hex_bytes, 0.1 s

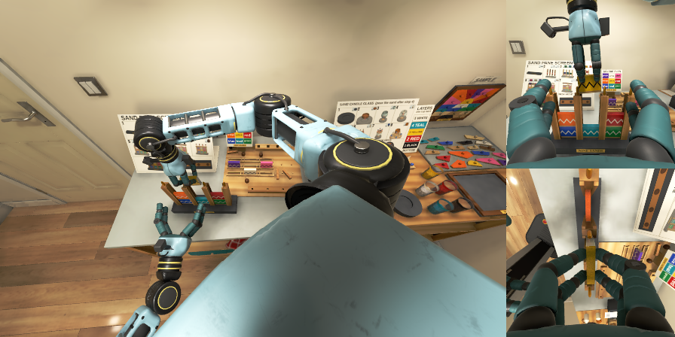R -225 509 310, 10 99 4, 0 -4 100, 7, tips 19 -11 130, 19 12 131, -19 11 130, -19 -11 130. L -222 512 196, 1 -9 100, 100 0 -1, 110, tips 19 63 131, 19 -63 131, -19 -63 131, -19 63 131. Base. Head -49 55. Camera 761, 0 82 57, 100 0 0

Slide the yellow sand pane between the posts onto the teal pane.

7F97FB860804851804FFF80080080080080080080080080080080080080080080080080080004D800800800800800800800800800800800800800800800800800
